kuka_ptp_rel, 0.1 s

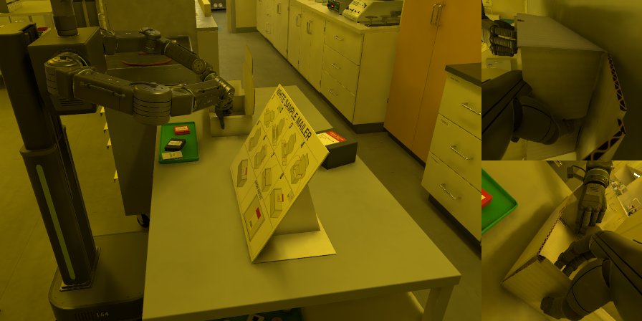R joints 83 42 -95 94 113 -43 -49, 528 -61 50, 10 13 -99, 7 99 14, 33, tips 13 15 104, 20 61 105, 5 60 105, -9 33 61, -18 33 50. L joints 78 54 -98 97 111 -21 -90, 579 149 26, 65 -13 -75, 13 99 -6, 0, tips 13 -35 104, 20 -44 106, 5 -44 105, -9 -36 47, -18 -35 43. Torso joints 695. Base. Camera 404 -1365 621, 12 86 -49, 99 -15 -2

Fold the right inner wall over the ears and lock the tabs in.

R: PTP_REL {A1 -1.41, A2 0.63, A3 1.76, A4 -0.27, A5 2.05, A6 -0.03, A7 -2.38}
R: GRIP(13.5)
